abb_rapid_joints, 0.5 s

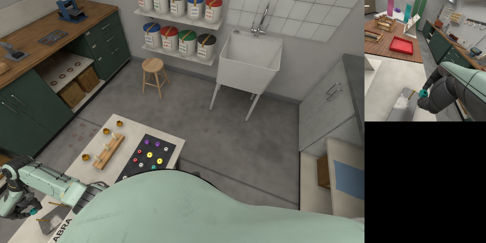R joints -50 36 58 36 -80 -56, 379 571 152, -15 -5 -99, -31 95 0, 11, tips 19 34 149, 21 77 150, 8 53 81, -14 50 72. Torso joints 841. Base. Camera 98 -23 953, 53 -18 -83, -32 -95 0
MoveAbsJ [-50.4,35.8,57.8,35.7,-80.5,-56.4], vmax, fine, tool0;
g_MoveTo 11.5;
Set_thumb [19.5,34.4,149.0];
Set_index [20.5,77.1,150.2];
Set_middle [8.3,52.8,80.6];
Set_ring [-13.5,49.7,72.0];
Set_torso [840.6];
Set_base [0.0,0.0,0.0];

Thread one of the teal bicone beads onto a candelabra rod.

MoveAbsJ [-52.8,33.7,59.7,35.3,-78.9,-54.6], vmax, fine, tool0;
g_MoveTo 0.0;
Set_thumb [20.5,42.2,146.9];
Set_index [21.4,70.7,148.6];
Set_middle [8.2,52.8,80.5];
Set_ring [-13.5,49.7,71.9];
Set_base [0.3,0.0,0.0];
